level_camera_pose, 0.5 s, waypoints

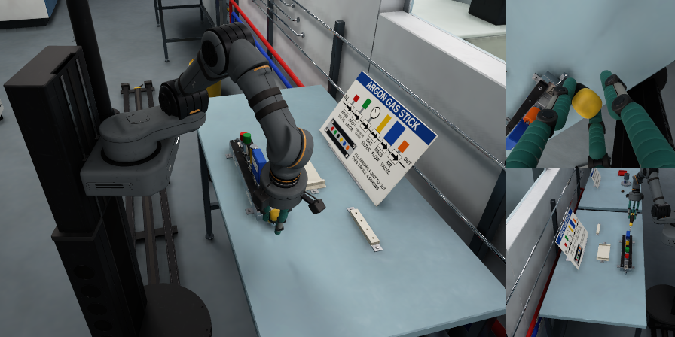R 57 719 766, -4 95 32, 13 32 -94, 38. Base. Camera 846, 0 59 81, 100 0 0
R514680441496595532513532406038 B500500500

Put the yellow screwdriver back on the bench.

R516698429500600502514502401028
